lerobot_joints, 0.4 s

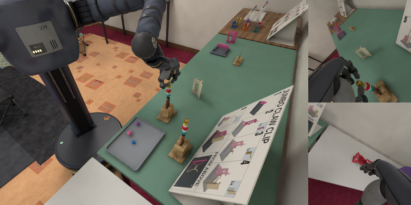R joints 114 67 -76 114 -94 94 -133, 477 -294 384, 0 0 -100, 100 0 0, 96, tips 15 -12 123, 21 106 124, 4 106 125, -13 107 122, -28 104 102. L joints 110 39 -117 93 84 -106 144, 546 310 180, 1 0 -100, 10 -99 0, 9, tips 18 -30 106, 18 -64 108, 6 -44 74, -10 -40 66, -22 -39 59. Torso joints 635. Base. Camera 903 -51 584, -56 44 -70, 63 77 -1
{"right_j1.pos": 114.4, "right_j2.pos": 66.6, "right_j3.pos": -76.1, "right_j4.pos": 113.9, "right_j5.pos": -93.6, "right_j6.pos": 94.2, "right_j7.pos": -133.3, "right_grip.pos": 100, "right_thumb_x.pos": 15.0, "right_thumb_y.pos": -12.0, "right_thumb_z.pos": 123.1, "right_index_x.pos": 21.1, "right_index_y.pos": 105.6, "right_index_z.pos": 124.2, "right_middle_x.pos": 4.0, "right_middle_y.pos": 106.3, "right_middle_z.pos": 125.3, "right_ring_x.pos": -12.5, "right_ring_y.pos": 106.7, "right_ring_z.pos": 121.6, "right_little_x.pos": -28.1, "right_little_y.pos": 104.4, "right_little_z.pos": 102.2, "left_j1.pos": 110.5, "left_j2.pos": 38.8, "left_j3.pos": -116.9, "left_j4.pos": 93.0, "left_j5.pos": 83.7, "left_j6.pos": -105.9, "left_j7.pos": 144.1, "left_grip.pos": 10, "left_thumb_x.pos": 17.8, "left_thumb_y.pos": -29.7, "left_thumb_z.pos": 106.3, "left_index_x.pos": 17.9, "left_index_y.pos": -64.4, "left_index_z.pos": 108.0, "left_middle_x.pos": 6.3, "left_middle_y.pos": -43.6, "left_middle_z.pos": 74.0, "left_ring_x.pos": -10.1, "left_ring_y.pos": -40.1, "left_ring_z.pos": 65.7, "left_little_x.pos": -21.6, "left_little_y.pos": -39.4, "left_little_z.pos": 59.4, "t1.pos": 634.6, "forward.pos": 0.0, "left.pos": 0.0, "turn_left.pos": 0.0}

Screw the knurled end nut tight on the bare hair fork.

{"right_j1.pos": 114.5, "right_j2.pos": 66.6, "right_j3.pos": -76.1, "right_j4.pos": 113.9, "right_j5.pos": -93.5, "right_j6.pos": 94.2, "right_j7.pos": -133.4, "right_grip.pos": 100, "right_thumb_x.pos": 14.9, "right_thumb_y.pos": -12.0, "right_thumb_z.pos": 123.1, "right_index_x.pos": 21.1, "right_index_y.pos": 105.6, "right_index_z.pos": 124.3, "right_middle_x.pos": 3.9, "right_middle_y.pos": 106.3, "right_middle_z.pos": 125.3, "right_ring_x.pos": -12.6, "right_ring_y.pos": 106.7, "right_ring_z.pos": 121.6, "right_little_x.pos": -28.2, "right_little_y.pos": 104.3, "right_little_z.pos": 102.2, "left_j1.pos": 111.3, "left_j2.pos": 29.1, "left_j3.pos": -126.3, "left_j4.pos": 71.6, "left_j5.pos": 110.4, "left_j6.pos": -109.9, "left_j7.pos": 170.5, "left_grip.pos": 9, "left_thumb_x.pos": 17.8, "left_thumb_y.pos": -29.8, "left_thumb_z.pos": 106.6, "left_index_x.pos": 17.6, "left_index_y.pos": -63.5, "left_index_z.pos": 108.0, "left_middle_x.pos": 6.3, "left_middle_y.pos": -43.7, "left_middle_z.pos": 73.9, "left_ring_x.pos": -10.1, "left_ring_y.pos": -40.1, "left_ring_z.pos": 65.3, "left_little_x.pos": -21.6, "left_little_y.pos": -39.4, "left_little_z.pos": 59.2, "t1.pos": 634.6, "forward.pos": 0.2, "left.pos": 0.0, "turn_left.pos": 0.0}
